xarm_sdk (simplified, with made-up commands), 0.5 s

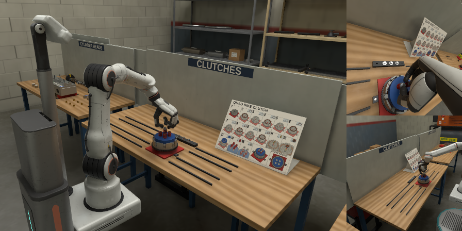R 542 158 121, -10 5 -99, 79 -61 -11, 6, tips 24 47 155, 25 87 157, 9 62 105, -14 57 93, -30 55 85. Base. Camera -380 -932 755, 62 69 -36, 75 -66 2
arm.set_servo_cartesian([541.9, 157.8, 121.0, -173.7, 1.0, 52.4])
arm.set_gripper_position(39)
arm.move_thumb(24.4, 46.7, 154.8)
arm.move_index(25.2, 86.9, 156.8)
arm.move_middle(9.1, 61.6, 105.1)
arm.move_ring(-13.7, 56.9, 93.0)
arm.move_little(-29.8, 55.1, 84.6)
base.move(0.0, 0.0, 0.0)

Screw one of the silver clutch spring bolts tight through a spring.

arm.set_servo_cartesian([542.8, 156.7, 120.2, -181.6, 0.4, 82.4])
arm.set_gripper_position(10)
arm.move_thumb(24.9, 51.4, 153.9)
arm.move_index(26.1, 79.9, 155.7)
arm.move_middle(9.1, 61.8, 105.3)
arm.move_ring(-13.7, 57.0, 93.1)
arm.move_little(-29.5, 55.2, 84.8)
base.move(0.0, 0.2, 0.0)
